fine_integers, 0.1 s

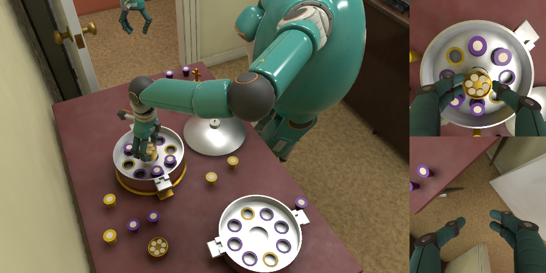R 581 -124 941, 0 2 -100, 100 -6 0, 42, tips 0 -31 145, 12 29 147, -12 29 147. L 419 417 888, 8 -3 -100, -27 -96 1, 45, tips 0 32 146, 12 -30 147, -12 -30 146. Base. Camera 175 1037 1680, 8 -65 -75, -99 -12 0
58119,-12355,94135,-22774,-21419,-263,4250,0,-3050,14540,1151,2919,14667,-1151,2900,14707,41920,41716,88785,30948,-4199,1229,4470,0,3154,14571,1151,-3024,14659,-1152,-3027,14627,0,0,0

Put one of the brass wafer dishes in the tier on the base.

58105,-12336,94128,-22772,-21420,-262,4247,0,-2994,14536,1152,2862,14660,-1151,2871,14701,41847,41721,86985,30948,-4208,1231,2970,0,2711,14502,1151,-2744,14614,-1152,-2682,14580,1,10,1
